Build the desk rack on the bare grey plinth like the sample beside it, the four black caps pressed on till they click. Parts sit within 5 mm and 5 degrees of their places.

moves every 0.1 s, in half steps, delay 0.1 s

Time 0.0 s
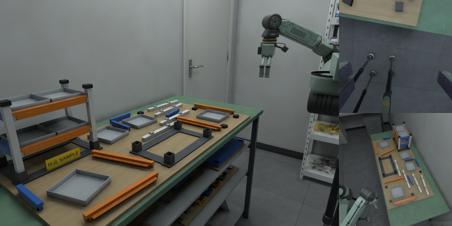C518 R618552550500600500546500589120e699530547

hold
B504499498
B514496494
B528493487
B543489481
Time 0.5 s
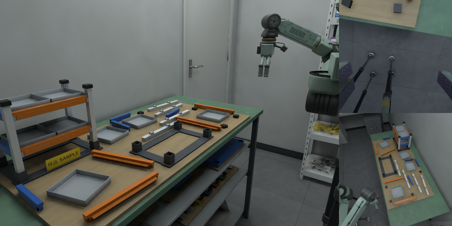C518 R616551553500600501547500588120e698530548

B554486476
B560483473
B561483472
B559483472
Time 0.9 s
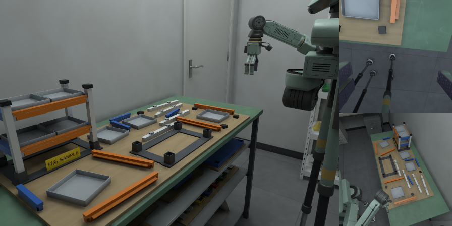C518 R607552575500600500553500585120e689530562

B554485475
B547487478
B535491484
B520495490
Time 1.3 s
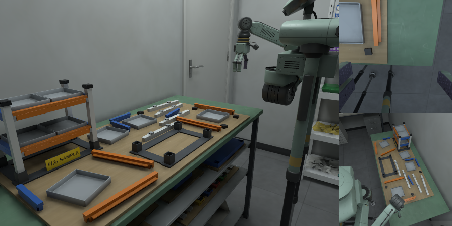C518 R599552597500600500559500581120e679530579

hold
hold
hold
hold
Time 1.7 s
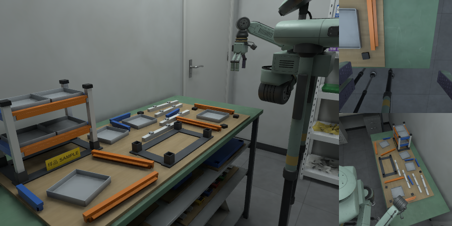C518 R598551599500600500560500580120e678530583

hold
hold
hold
R484510505503506502460e499486492
R463522510504514505460e495480494
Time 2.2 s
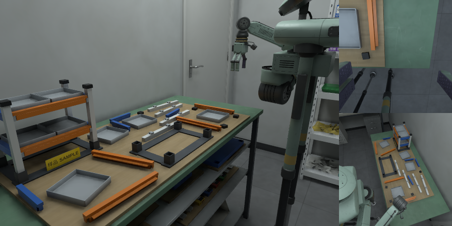C518 R598552599500600500560500580120e678530583

R442540514507524508460e483488510
R427550517510530510460e473504530
R414558521512534511460e464502535
R410558523512534511460e455510544
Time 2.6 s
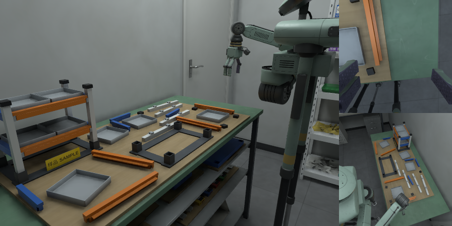C518 R588559602496600505571499570103e674528585

R406558522512536511460e442514551
R405554523513536510466e433510550
R400548523514536508500e419514554
R399542521514536508500e409512551
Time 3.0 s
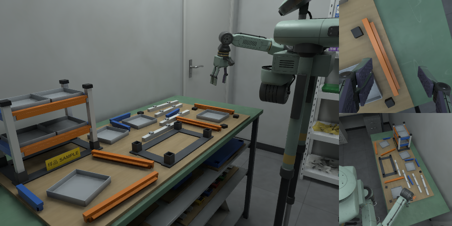C518 R569570607492599514586499551066e662529594

R396536522512536507500e396518552
R394528521511538506500e386508542
R390522517508538503500e378494529
R392514517508538503500
